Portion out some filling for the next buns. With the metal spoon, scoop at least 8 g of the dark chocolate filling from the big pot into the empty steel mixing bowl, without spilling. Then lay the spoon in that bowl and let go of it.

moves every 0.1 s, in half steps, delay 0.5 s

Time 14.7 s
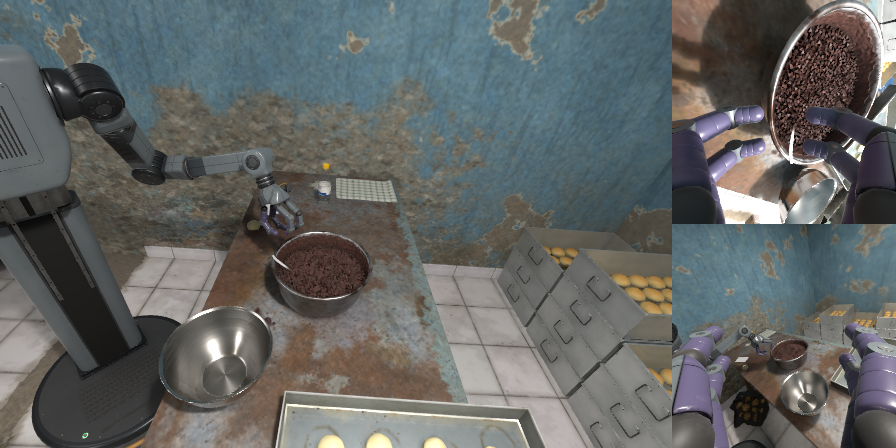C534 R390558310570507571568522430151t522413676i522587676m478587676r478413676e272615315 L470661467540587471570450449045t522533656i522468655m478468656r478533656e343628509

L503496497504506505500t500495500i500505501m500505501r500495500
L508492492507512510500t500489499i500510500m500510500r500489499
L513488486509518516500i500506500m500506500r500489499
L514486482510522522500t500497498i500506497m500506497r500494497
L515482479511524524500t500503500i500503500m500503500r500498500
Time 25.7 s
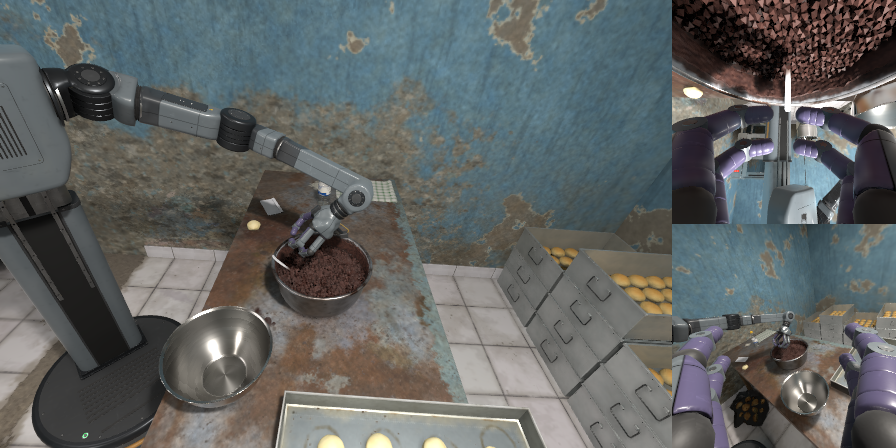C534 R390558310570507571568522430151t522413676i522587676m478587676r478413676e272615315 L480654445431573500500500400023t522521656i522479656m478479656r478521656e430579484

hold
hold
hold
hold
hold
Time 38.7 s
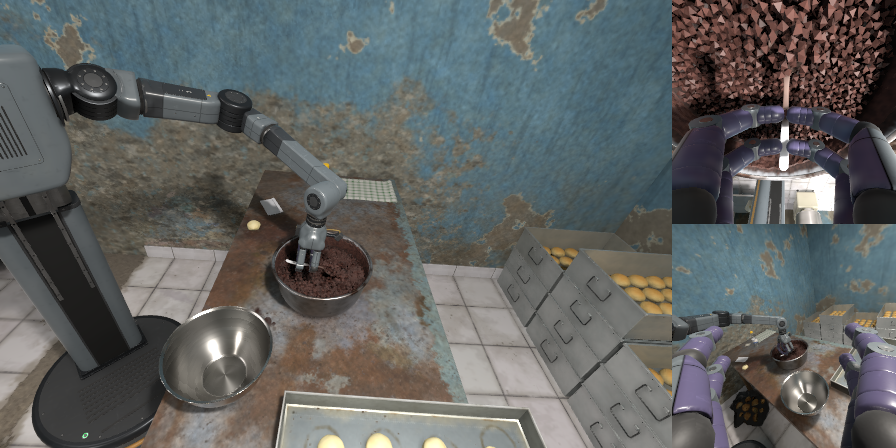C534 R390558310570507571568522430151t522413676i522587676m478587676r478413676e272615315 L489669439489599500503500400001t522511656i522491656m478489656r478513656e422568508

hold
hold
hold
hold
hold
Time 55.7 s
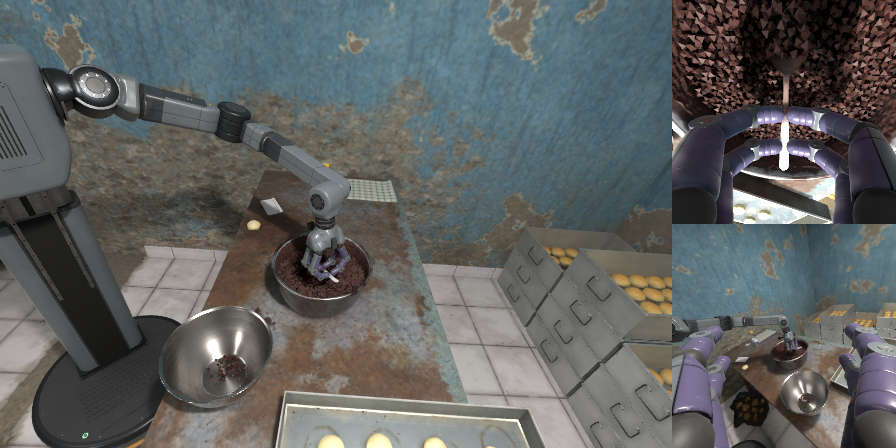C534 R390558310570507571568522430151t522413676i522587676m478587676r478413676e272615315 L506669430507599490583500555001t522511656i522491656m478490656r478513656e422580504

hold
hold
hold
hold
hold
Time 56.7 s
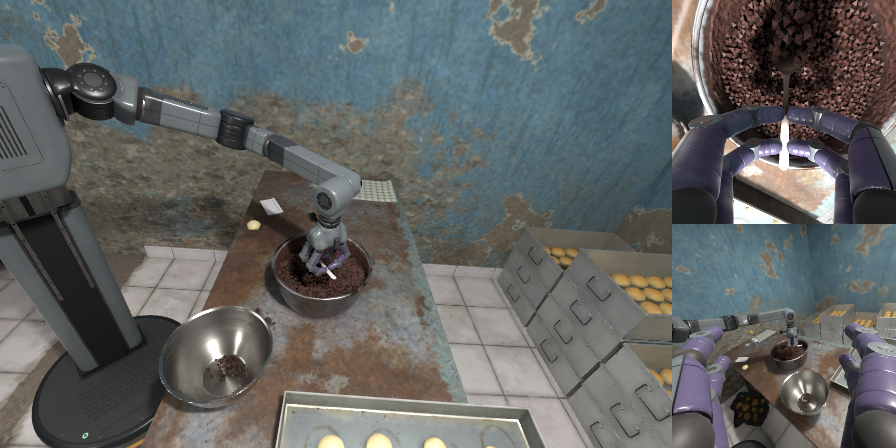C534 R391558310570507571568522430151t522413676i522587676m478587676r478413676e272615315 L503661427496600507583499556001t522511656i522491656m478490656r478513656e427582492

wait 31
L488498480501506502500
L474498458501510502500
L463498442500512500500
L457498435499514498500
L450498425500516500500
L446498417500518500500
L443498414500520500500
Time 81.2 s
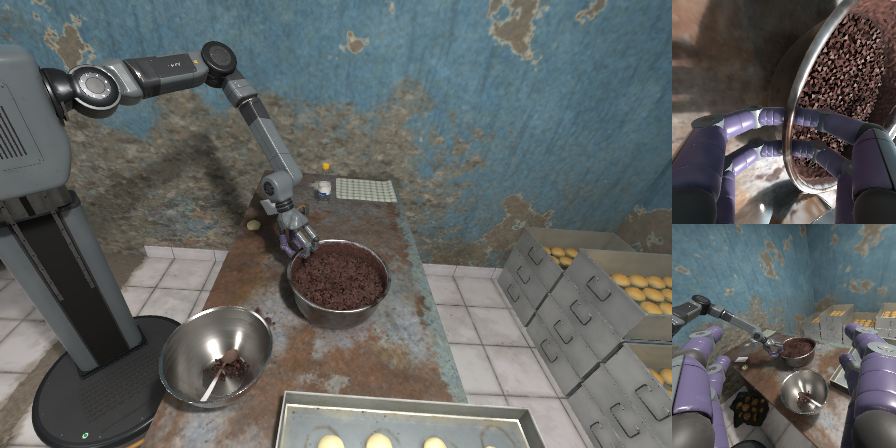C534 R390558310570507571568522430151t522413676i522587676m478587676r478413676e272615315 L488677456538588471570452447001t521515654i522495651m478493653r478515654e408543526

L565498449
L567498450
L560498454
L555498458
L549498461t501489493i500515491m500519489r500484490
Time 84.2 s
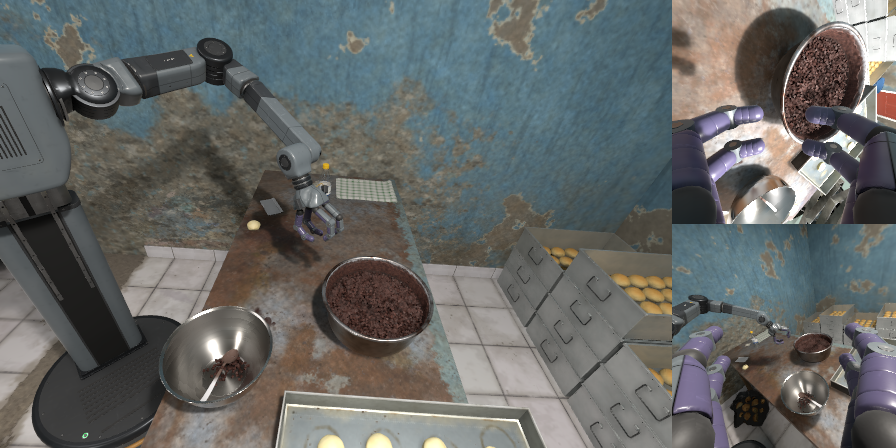C534 R390558310570507571568522430151t522413676i522587676m478587676r478413676e272615315 L502647445541586470569449448046t523532656i522467656m478467656r478532656e407540526

hold
L498498501
hold
L498500501
hold
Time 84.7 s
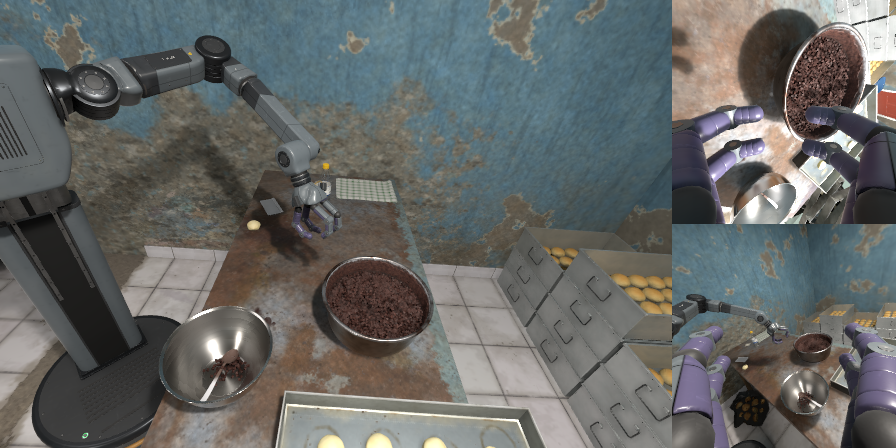C534 R391558310570507571568522430151t522413676i522587676m478587676r478413676e272615315 L501646446540587470569450448046t523532656i522467656m478467656r478532656e405539527

hold
hold
hold
hold
hold
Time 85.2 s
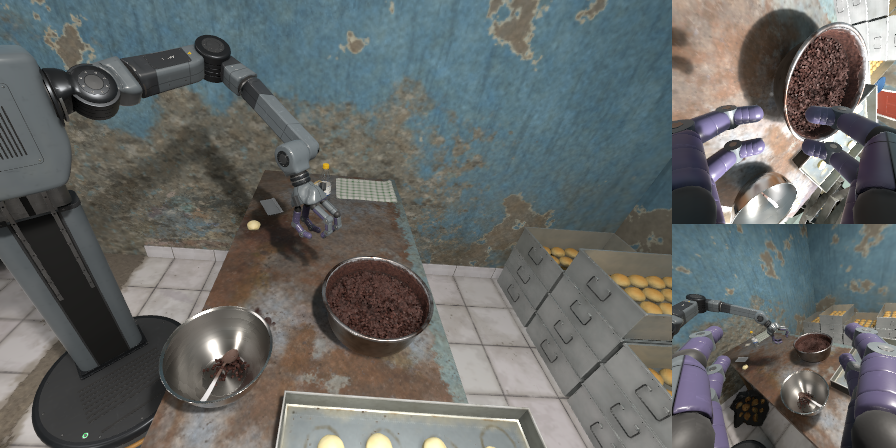C534 R390558310570507571568522430151t522413676i522587676m478587676r478413676e272615315 L501646446540587470569450448046t523532656i522467656m478467656r478532656e405539528

hold
hold
hold
hold
hold
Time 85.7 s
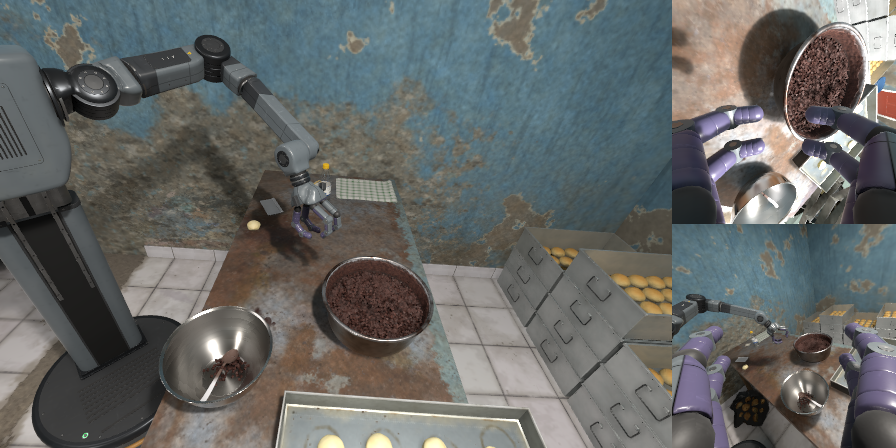C534 R390558310570507571568522430151t522413676i522587676m478587676r478413676e272615315 L501646446540587470569450448046t523532656i522467656m478467656r478532656e404539528

done
